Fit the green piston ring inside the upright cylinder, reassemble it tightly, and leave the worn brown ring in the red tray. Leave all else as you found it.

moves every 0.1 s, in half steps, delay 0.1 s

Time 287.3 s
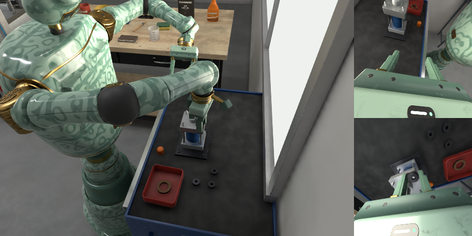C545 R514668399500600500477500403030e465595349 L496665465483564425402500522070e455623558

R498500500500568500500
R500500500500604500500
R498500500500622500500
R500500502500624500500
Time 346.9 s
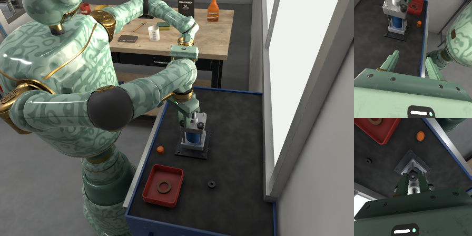C545 R498668403500600500453500588024e462593343 L496665466483564425402500522070e455623558

R496500500498626500500
R496500500500624500500
R496500500500626502500
R496500500500626502500e500500500
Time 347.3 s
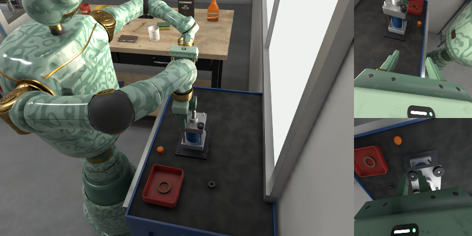C545 R498669402500600500540500592024e462594342 L496665465483564425402500522070e455623558

R496500502500626500500
R496500502498626500500
R496500502500624502500
R496500502500624502500
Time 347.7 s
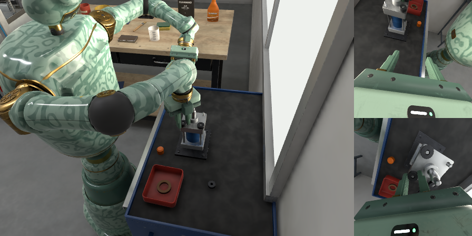C545 R498669402501600500597499525024e462595342 L496665465483564425402500522070e455623558

R496500502500616502500
R498500502500574502500
R498500502500530502500
R498500502500506500500
